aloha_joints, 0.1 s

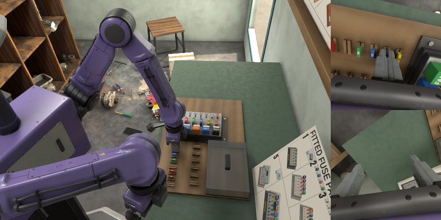R joints 140 6 55 78 115 98 -158, 490 2 293, 0 0 -100, 0 100 0, 94. L joints 154 17 -18 130 -12 -24 19, 359 367 38, 0 0 -100, -34 94 0, 4. Torso joints 748. Base. Camera 701 -223 905, -39 61 -69, 88 47 -7
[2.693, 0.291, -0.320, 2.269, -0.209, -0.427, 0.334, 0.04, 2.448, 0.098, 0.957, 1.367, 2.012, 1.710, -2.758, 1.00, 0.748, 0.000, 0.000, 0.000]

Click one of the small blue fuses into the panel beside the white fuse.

[2.791, 0.264, -0.347, 2.276, -0.131, -0.531, 0.399, 0.00, 2.449, 0.099, 0.958, 1.369, 2.012, 1.709, -2.757, 1.00, 0.748, 0.000, 0.000, 0.000]
